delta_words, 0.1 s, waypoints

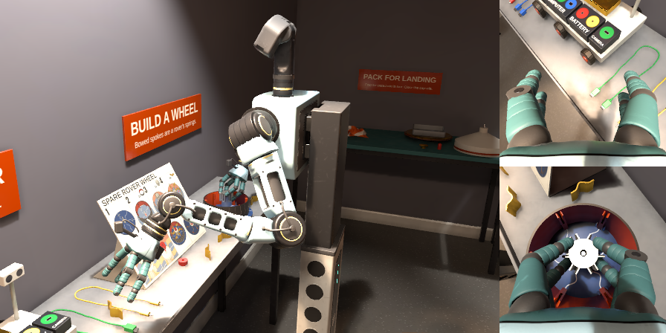R -83 673 1733, -49 77 -40, -64 -1 77, 25, tips 19 -19 129, 19 21 129, -19 27 131, -19 -26 131. L -299 586 917, -51 74 -43, -47 17 86, 112, tips 19 66 131, 19 -66 131, -19 -66 131, -19 66 131. Base. Camera 762, 1 30 95, 100 -2 0

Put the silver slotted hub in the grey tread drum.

R down 21 close 14t500523489i500466482m500457477r500541478 L right 0 tipaway 0t500500500i500500500r500500500 B500500500
